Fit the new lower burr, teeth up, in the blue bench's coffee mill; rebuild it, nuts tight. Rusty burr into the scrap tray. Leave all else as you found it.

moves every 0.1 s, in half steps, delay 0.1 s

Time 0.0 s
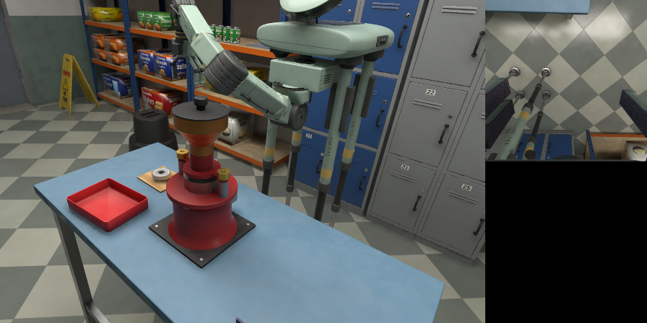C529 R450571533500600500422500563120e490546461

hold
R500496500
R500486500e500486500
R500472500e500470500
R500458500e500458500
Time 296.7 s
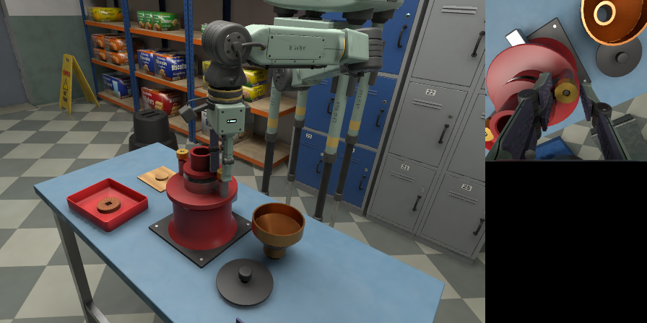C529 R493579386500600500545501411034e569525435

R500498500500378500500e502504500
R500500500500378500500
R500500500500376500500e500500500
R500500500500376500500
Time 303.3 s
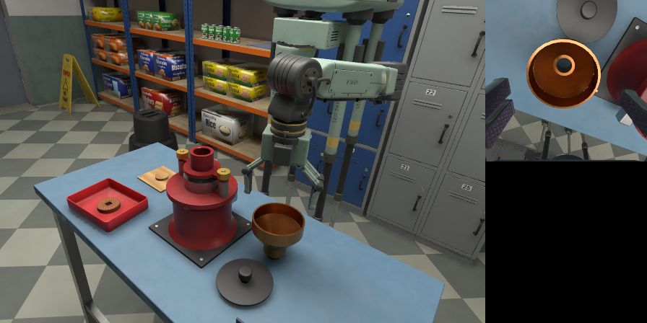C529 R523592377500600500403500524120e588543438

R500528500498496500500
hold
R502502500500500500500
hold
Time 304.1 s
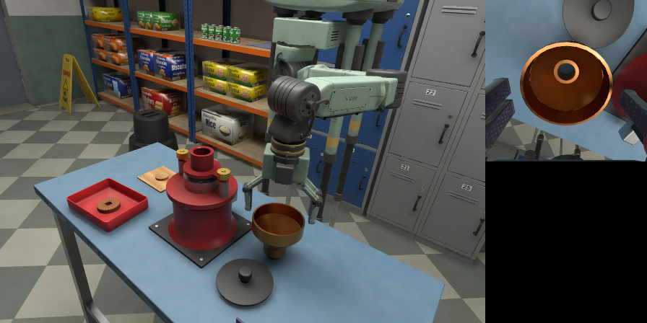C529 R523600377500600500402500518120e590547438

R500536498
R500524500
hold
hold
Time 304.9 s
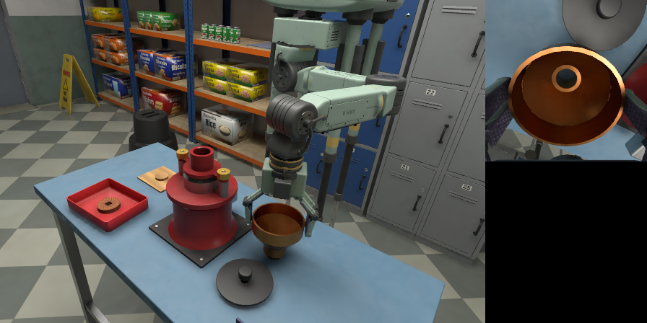C529 R523607377500600500402500518112e590550438

R500500500500500500490
R500500500500500500490
R500500500500500500490
hold
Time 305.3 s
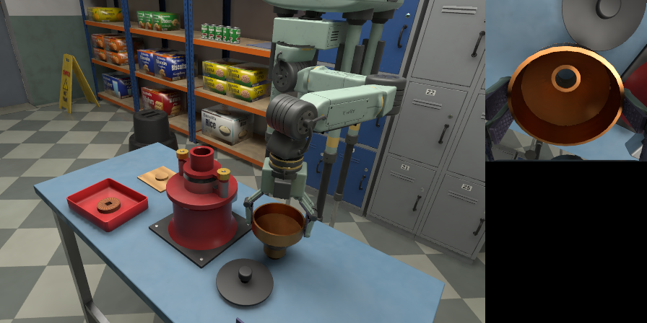C529 R523607377500600500402500518111e590550438

hold
hold
R500492500
R500480500
R498450500500506500500
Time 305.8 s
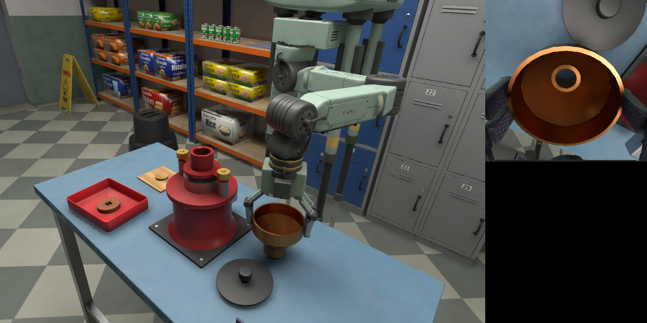C529 R523607377500600500402500518111e590550438

R494422504500514500500
R487400507500518500500
R481392509500518500500
R475392512500518500500
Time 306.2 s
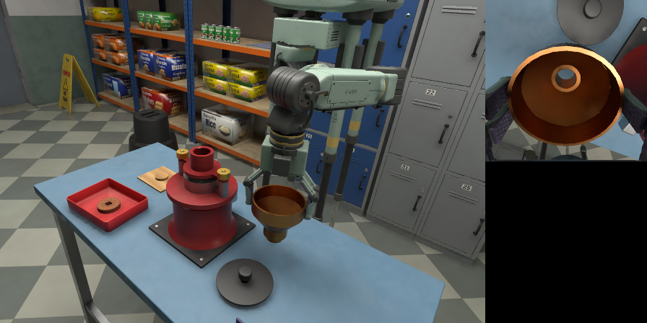C529 R522593377500600500403500526111e588543438

R469396516500520500500
R460400519500520500500
R452406522500518500500
R444412526500518500500
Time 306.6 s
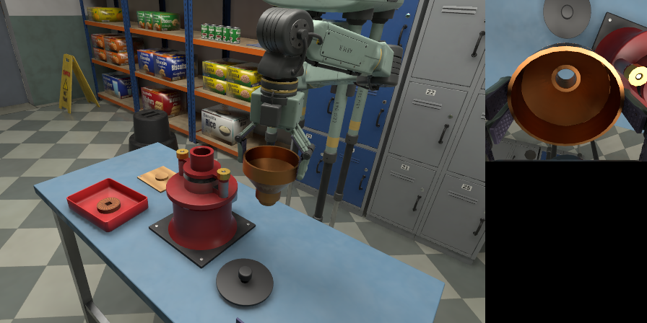C529 R517573380500600500407500538111e582532437

R435418531500520500500
R425434536500520500500
R413450541500520500500
R410474543500518500500
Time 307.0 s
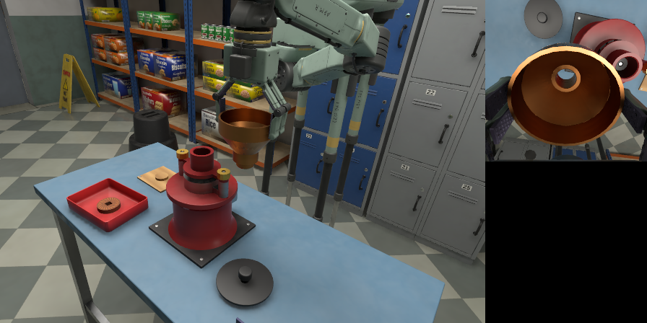C529 R502554387500600500415500552111e571524436

R410490545500516500500
R427502536500514500500
R446506526500510500500
R475506512
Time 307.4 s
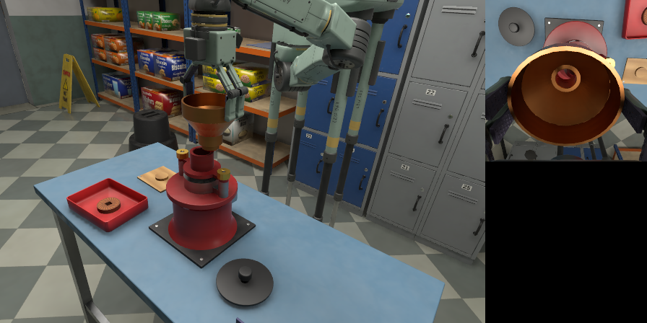C529 R484551396501600500421501562111e559521434

R494502504500502502500
hold
R500498500
hold
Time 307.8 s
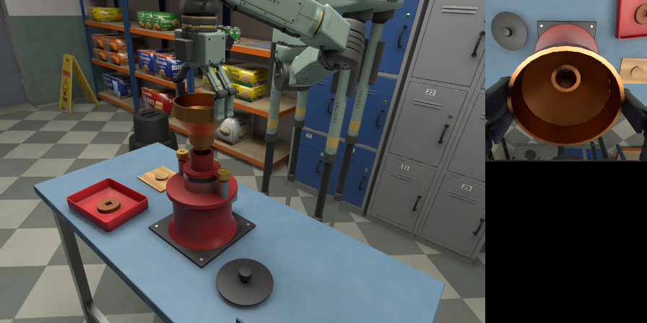C529 R481551397500600500423500564111e557522434

hold
R500504500
R500510500
R502516500
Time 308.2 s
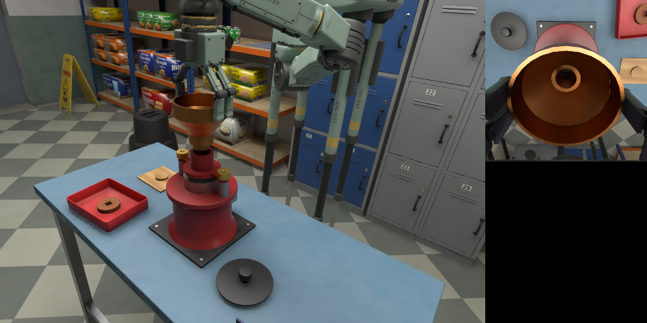C529 R481551397500600500423500564111e557522434

R502520500
R500520500
R500518500
R500510500
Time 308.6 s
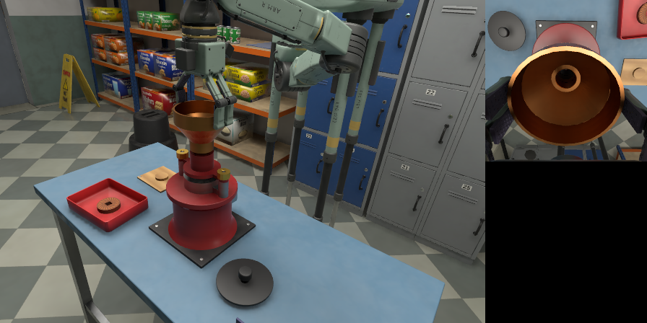C529 R481556397500600500423500564111e558524433

hold
hold
R500502500500500500510
R500502500500500500507
